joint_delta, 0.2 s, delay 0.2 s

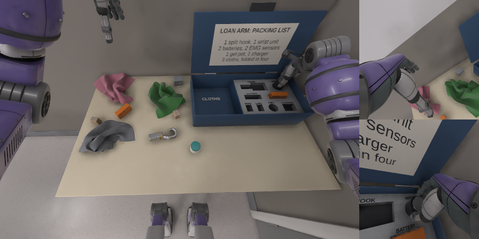R joints 59 40 -11 78 20 -76 35, 598 -450 857, 0 0 -100, 82 -57 -1, 39, tips 16 18 124, 24 72 125, 6 72 125, -10 43 56. L joints 88 28 -26 108 39 -115 35, 555 173 1096, 0 0 -100, -100 0 0, 96, tips 15 12 123, 21 -106 124, 4 -106 125, -13 -107 122. Torso joints 420. Base. Head 0 60. Camera 157 0 1284, 50 0 -87, 0 -100 0

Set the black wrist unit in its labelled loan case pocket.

R495497499494497511501485t502522496i499489497m500490497r500500500
